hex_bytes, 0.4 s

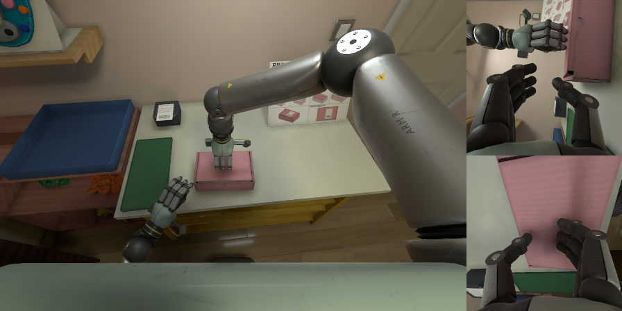R -37 611 411, -1 100 9, 2 9 -100, 40, tips 0 -29 145, 23 30 147, 0 28 147, -23 28 147. L -164 587 280, 52 -14 84, 3 99 14, 26, tips 0 23 145, 23 -21 146, 0 -21 146, -23 -21 147. Base. Head 0 55. Camera 710, 0 82 57, 100 0 0

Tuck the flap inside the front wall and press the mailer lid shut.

80382287681F808800AED800800800800800800800800800800800800430851A0E7585EF7F0CC1800800800800800800800800800800800800800800800800800
